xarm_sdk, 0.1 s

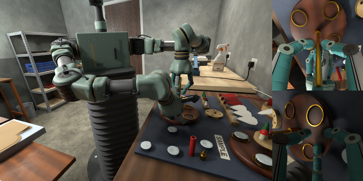R 452 236 53, -26 59 -77, 32 -70 -64, 30, tips 0 -23 146, 20 11 147, -20 11 147. L 392 281 137, 0 0 -100, 39 92 0, 18, tips 0 17 146, 15 -8 146, -15 -8 147. Base. Camera 832 -74 352, -89 29 -35, 33 94 -6
right.set_servo_cartesian([452.1, 235.8, 52.7, -139.9, -0.2, 24.2])
right.set_gripper_position(179)
right.move_thumb(0.0, -23.0, 146.3)
right.move_index(19.8, 11.4, 146.7)
right.move_middle(-20.1, 11.1, 146.8)
left.set_servo_cartesian([392.4, 281.3, 136.9, -180.0, -0.1, 156.9])
left.set_gripper_position(107)
left.move_thumb(0.0, 17.0, 146.5)
left.move_index(14.5, -8.3, 146.1)
left.move_middle(-14.8, -8.3, 146.8)
base.move(0.0, 0.0, 0.0)

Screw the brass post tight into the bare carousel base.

right.set_servo_cartesian([451.5, 235.4, 47.1, -140.2, 0.0, 24.1])
right.set_gripper_position(264)
right.move_thumb(0.0, -23.1, 146.3)
right.move_index(26.3, 18.0, 148.8)
right.move_middle(-28.1, 20.1, 148.8)
left.set_servo_cartesian([392.1, 281.2, 136.5, -179.9, -0.2, 195.9])
left.set_gripper_position(108)
left.move_thumb(0.0, 16.4, 146.6)
left.move_index(14.7, -8.6, 146.0)
left.move_middle(-15.1, -8.5, 146.9)
base.move(0.1, -0.1, 0.0)
